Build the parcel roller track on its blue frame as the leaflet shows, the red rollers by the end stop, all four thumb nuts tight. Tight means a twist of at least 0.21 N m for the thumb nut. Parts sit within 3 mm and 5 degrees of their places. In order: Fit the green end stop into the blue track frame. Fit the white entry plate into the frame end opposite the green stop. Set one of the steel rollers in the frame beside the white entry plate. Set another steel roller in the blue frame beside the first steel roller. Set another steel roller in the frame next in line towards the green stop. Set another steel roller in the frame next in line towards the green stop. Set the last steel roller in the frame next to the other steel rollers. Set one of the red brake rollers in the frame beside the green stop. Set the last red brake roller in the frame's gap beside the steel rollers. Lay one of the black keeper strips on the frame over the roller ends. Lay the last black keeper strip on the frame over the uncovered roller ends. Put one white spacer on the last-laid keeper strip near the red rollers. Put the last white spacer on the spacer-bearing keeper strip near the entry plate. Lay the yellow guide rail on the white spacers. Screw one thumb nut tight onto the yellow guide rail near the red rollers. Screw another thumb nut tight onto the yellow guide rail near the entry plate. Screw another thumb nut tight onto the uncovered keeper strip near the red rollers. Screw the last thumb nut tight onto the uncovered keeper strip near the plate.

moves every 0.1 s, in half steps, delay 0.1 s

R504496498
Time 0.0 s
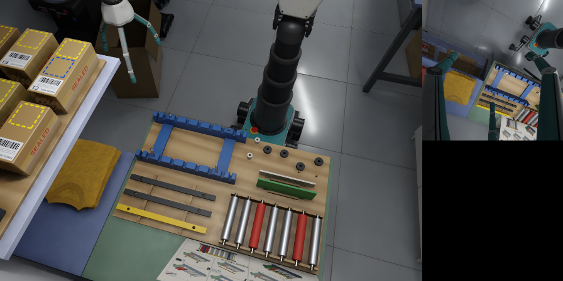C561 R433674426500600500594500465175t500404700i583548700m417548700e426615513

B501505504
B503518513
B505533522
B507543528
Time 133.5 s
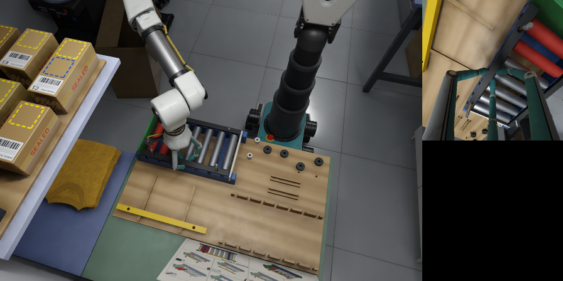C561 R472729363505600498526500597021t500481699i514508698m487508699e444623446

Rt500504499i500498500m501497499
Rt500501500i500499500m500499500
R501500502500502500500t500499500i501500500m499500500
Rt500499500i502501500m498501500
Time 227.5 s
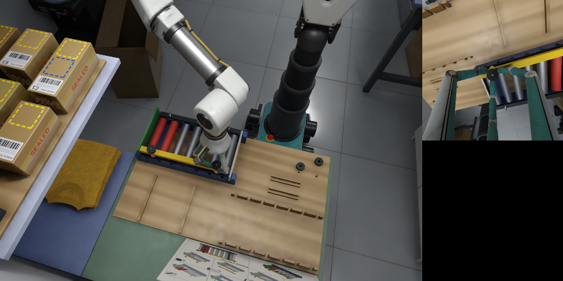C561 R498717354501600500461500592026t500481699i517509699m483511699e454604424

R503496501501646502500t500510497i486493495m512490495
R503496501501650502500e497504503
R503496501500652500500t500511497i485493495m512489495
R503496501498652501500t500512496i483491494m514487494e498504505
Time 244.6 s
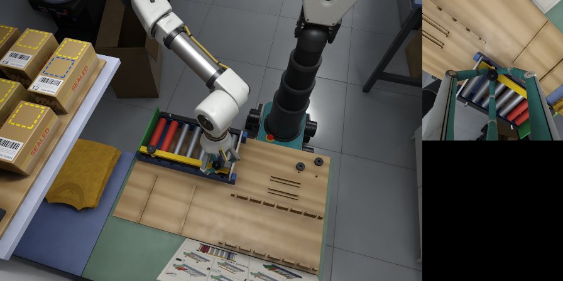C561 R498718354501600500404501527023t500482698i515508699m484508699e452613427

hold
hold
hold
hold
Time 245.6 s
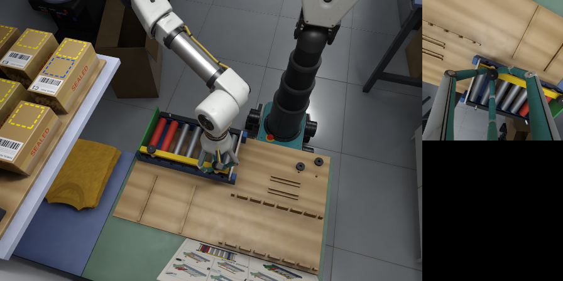C561 R498718354500600501408500538027t500479699i517509699m482509699e452612426

R503498501500368500500i501501500m498501500e500494500
R503498501500354500500
R503496501500350500500t500501500i501500500e500488500
R503496501500348500500
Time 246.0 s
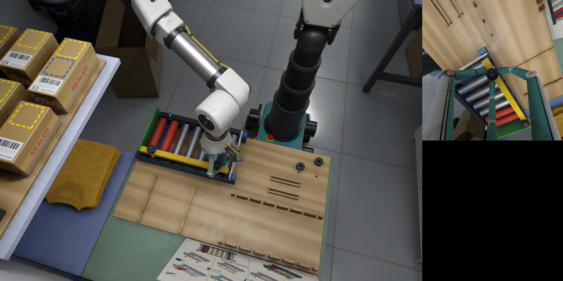C561 R498718354500600501406500467031t500478699i518511699m480510699e452612426

R503496501500348500500t500501500i501501500m499501500e500490500
R503498501500348500500t500498500i502502500
R503498501500348500500m499502500e502490499
R503498501500348500500
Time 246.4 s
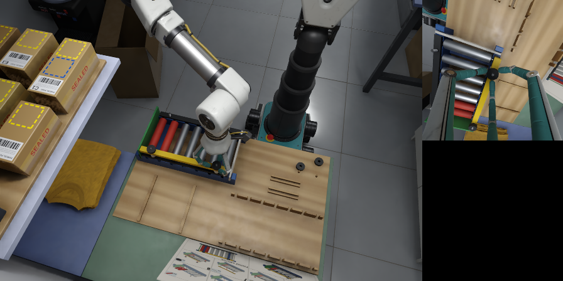C561 R498718354499600500465500406033t500478699i520511699m479511699e453610426

R503498501500348500500
R503500503500348500500t500499500e501494497
R503498501500348500500t500499501
R503496501498348501500i501500501e499486498
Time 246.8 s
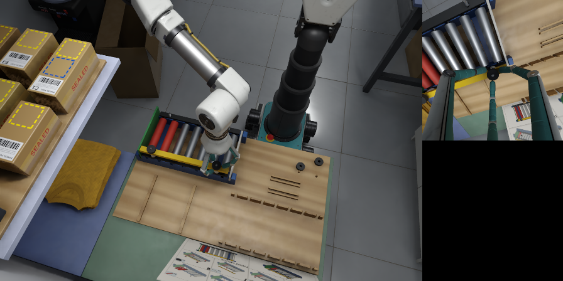C561 R498718354500600500550500413035t500476699i520512699m479512699e453609425

R503496501498348501500
R503496501500348500500
R503498501501348502500e502494499
R503498501500348500500
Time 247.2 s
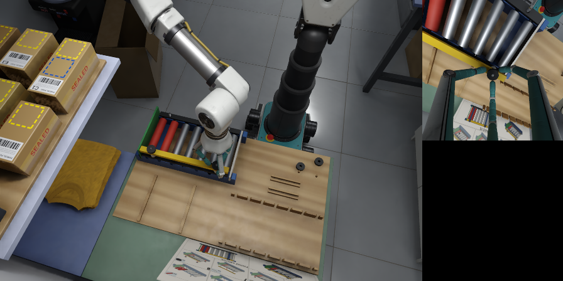C561 R498718354500600499598500483036t500476700i521512700m479512699e453607425

R501498502500348500500
R501496502500348500500e499494503
R501498502498348501500
R503496501498348501500
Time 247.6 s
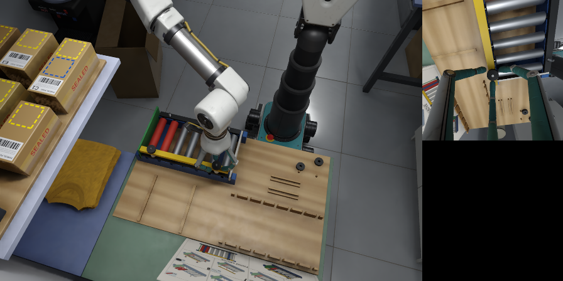C561 R498718354501600500576500565036t500476700i521512700m479512699e453607425

R503498503500348500500e503492497
R503498503500348500500
R503498501500348500500
R503496501498356501500e503494497
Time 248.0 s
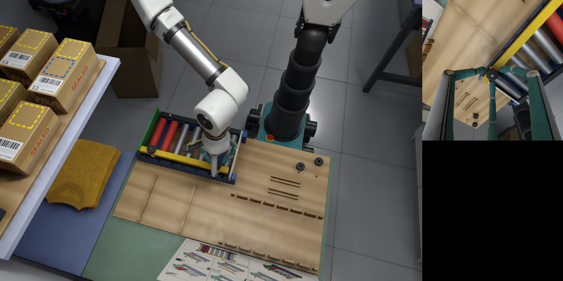C561 R498718354501600500499500600036t500476700i521512700m479512699e454605424

R503496501498396501500
R503496501498442501500
hold
hold
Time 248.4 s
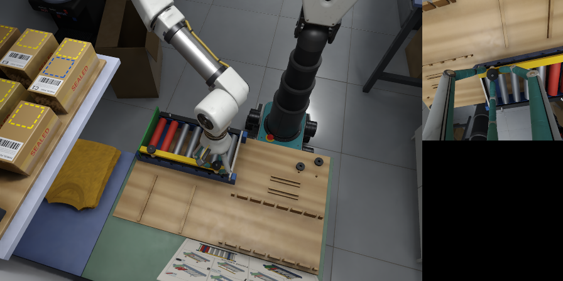C561 R498718354501600500446500584036t500476700i521512700m479512699e454604424

hold
hold
Rt500505500i495497500m504498501
R503498501500502500500
Rt500506500i495497500m504498500
